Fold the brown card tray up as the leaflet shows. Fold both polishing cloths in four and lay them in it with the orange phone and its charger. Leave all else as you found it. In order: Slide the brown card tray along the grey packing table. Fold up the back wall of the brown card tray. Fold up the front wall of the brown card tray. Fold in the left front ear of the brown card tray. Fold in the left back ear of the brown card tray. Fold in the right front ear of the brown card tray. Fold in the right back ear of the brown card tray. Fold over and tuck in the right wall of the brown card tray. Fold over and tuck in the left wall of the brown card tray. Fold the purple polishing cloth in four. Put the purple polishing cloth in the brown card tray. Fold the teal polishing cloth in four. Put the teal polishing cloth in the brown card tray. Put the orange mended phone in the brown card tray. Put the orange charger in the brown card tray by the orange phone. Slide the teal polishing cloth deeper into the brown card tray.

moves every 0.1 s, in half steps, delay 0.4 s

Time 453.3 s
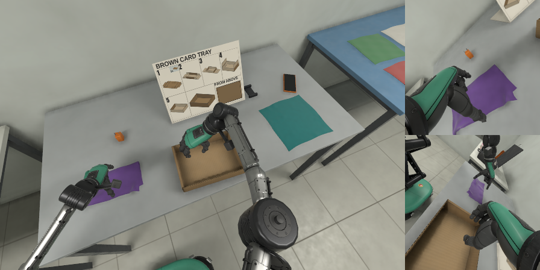C559 R487663335497600499404496474044t515517624i521576625m504576625r487576622l473579609e529607266 L402677315499600503526503404071t515512623i515396624m506456574r490460566l479461560e371640213

Lm500500501
Li502498499m499498515r500501506l500500502
Li504498500m498484537r499495531l501503517
Li505498500m498451547r497466552l498485542
L500500500m499442534r494443548l494450545
Lm500460513r496444524l491438526
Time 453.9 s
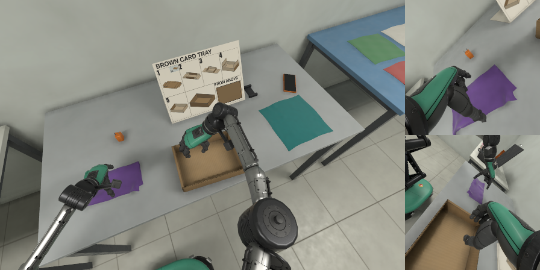C559 R487663335497600499404497474044t515517624i521576625m504576625r487576622l473579609e529607266 L402677315499600503526504404071t515512623i516396624m506457578r490461568l479461560e371640213

Li501499500m500480501r501467504l495455503
Lm500492500r502483498l499480494
Lm500494500r502491498l500490495
hold
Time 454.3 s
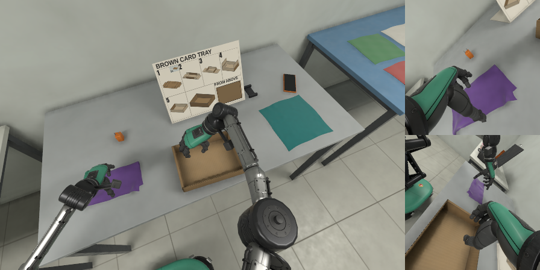C559 R487663335497600499404497474044t515517624i521576625m504576625r487576622l473579609e529607266 L402677315499600503526504404096t515512623i520395624m504407626r485420623l475432609e371640213

L500500500t500490502i500504501m500504500r501503499l500502501
L503502503t500484502i500509501m500510500r500510500l501507504
L507504505t500483501i500511500m500512500r500512500
L511504506t500487500i500508499m500511500r500512500l500508504
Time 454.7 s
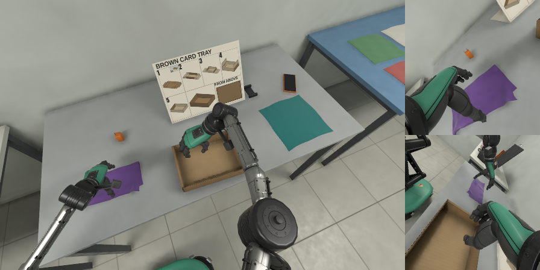C559 R487663335497600499404497474044t515517624i521576625m504576625r487576622l473579609e529607266 L402677315499600503526504404096t515512623i521395625m504394626r487394622l472398604e371640213

L512506507t500489500i500508499m500512500r500512500l500510503
L514508509t500492500i500511500m500512500r500512500l500511502
L514508509500498500500t500493500i500512500m500512500r500511500l500507501
L515506510t501490499i500503500m500500499r500503500l500502500
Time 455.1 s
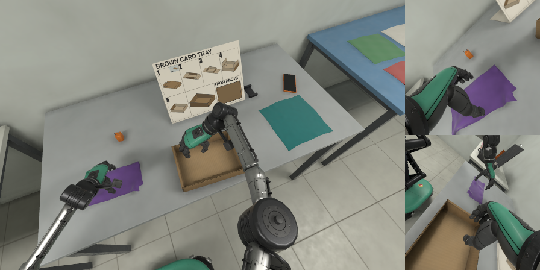C559 R487663335497600499404497474044t515517624i521576625m504576625r487576622l473579609e529607266 L403678315499600503526503404075t515496624i521407626m504405625r487405621l473405607e372640214

L515508510t500501500i500501500m500499500r500501500
L515510512t500499500i500502500m500501500r500502500l500503500
L517510511t501488498i500511499m500508499
L517508511500498500500t500501500i500503500m500503500r500502500l500502500
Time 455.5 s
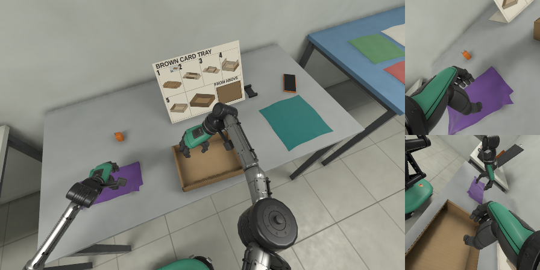C559 R487663335497600499404497474044t515517624i521576625m504576625r487576622l473579609e529607266 L406679317499600503527503404052t515486624i521419625m504419626r488419621l472416609e375639216

L519508512t500503500m500502500l500501500
L517510513e512486513
L517510511e508484514
L515508512e507484515
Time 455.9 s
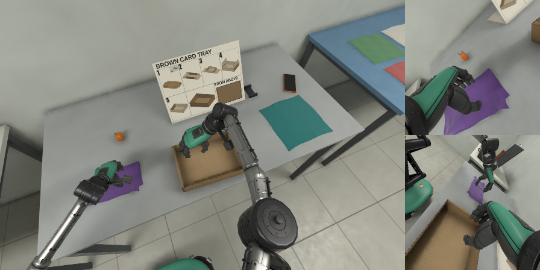C559 R487663335497600499404497474044t515517624i521576625m504576625r487576622l473579609e529607266 L409681320499600503527503404040t516478623i521424625m504422625r488421622l472419609e379638218

L515510510500498500500e510486514
L515508510e510486514
L515506510e512484513
L512506509e509486510
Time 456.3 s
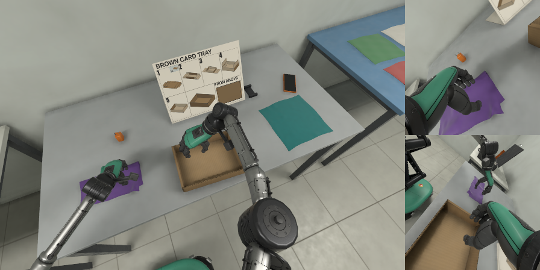C559 R487663335497600499404497474044t515517624i521576625m504576625r487576622l473579609e529607266 L413684322499600503528503404048t515484624i521422625m504422625r488421622l472419609e382635221

L511506506e507486509
L511506506e507488509
L508504507e505488508
L503502503500498500500
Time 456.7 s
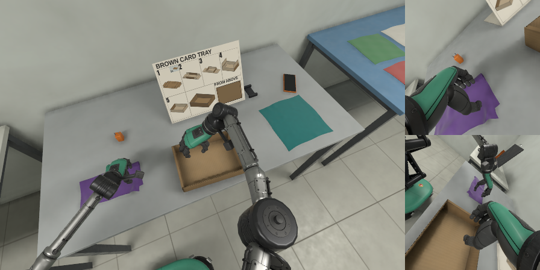C559 R487663335497600499404497474044t515517624i521576625m504576625r487576622l473579609e529607266 L415685324499600503529503404048t515484624i521422625m504422625r488421622l472419609e384632223

L502500501
hold
hold
L500504500
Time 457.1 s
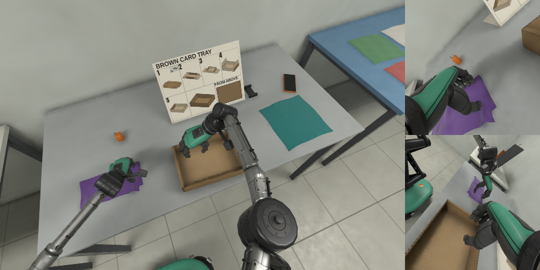C559 R487663335497600499404497474044t515517624i521576625m504576625r487576622l473579609e529607266 L417687326499600503529503404048t515484624i521422625m504422625r488421622l472419609e385630225

L500508500e497496503
L500514500e497492503
L499516502e499492504
L499518502e503494503
